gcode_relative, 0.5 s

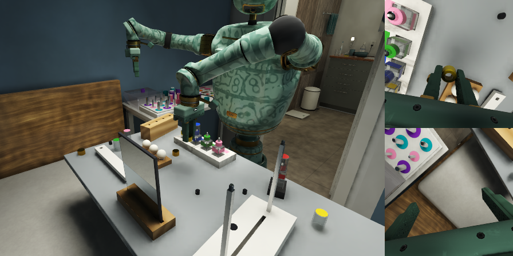R 377 -465 1056, -1 0 -100, 42 91 0, 110. L 476 74 922, 1 0 -100, 98 19 1, 24. Base. Camera 946 617 1275, -61 -68 -41, -75 66 2

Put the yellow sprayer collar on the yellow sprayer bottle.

T1 G91 G1 X0.2 Y-0.3 Z-0.2
T2 G91 G1 X-67.6 Y-94.2 Z19.7 A-0.1 B0.4 C33.4 S0.0
